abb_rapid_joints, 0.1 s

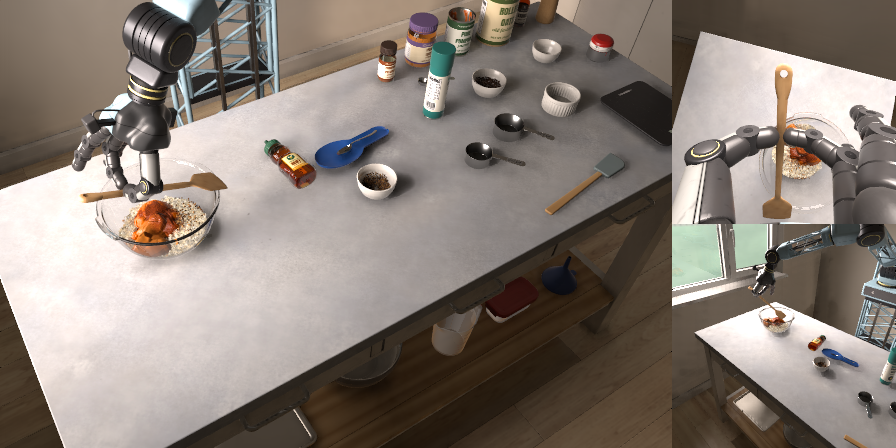R joints -1 60 -60 85 46 44 105, 705 -539 1145, 5 -42 -91, -98 -18 3, 4, tips 0 -18 159, 30 94 176, 0 9 161, -30 94 176. Torso joints 676. Camera 1563 -687 1959, -55 38 -74, 54 84 3
MoveAbsJ [-0.9,59.7,-60.4,85.4,45.8,43.6,105.2], vmax, fine, tool0;
g_MoveTo 3.8;
Set_thumb [0.0,-18.0,158.8];
Set_index [30.3,94.4,176.4];
Set_middle [0.0,9.1,161.2];
Set_ring [-30.3,94.4,176.2];
Set_torso [676.3];

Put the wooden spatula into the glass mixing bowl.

MoveAbsJ [3.2,59.6,-58.9,86.3,46.9,43.0,103.6], vmax, fine, tool0;
g_MoveTo 0.0;
Set_thumb [0.0,-7.6,152.5];
Set_index [30.3,95.4,176.2];
Set_middle [0.0,-5.9,151.9];
Set_ring [-30.3,95.0,176.2];
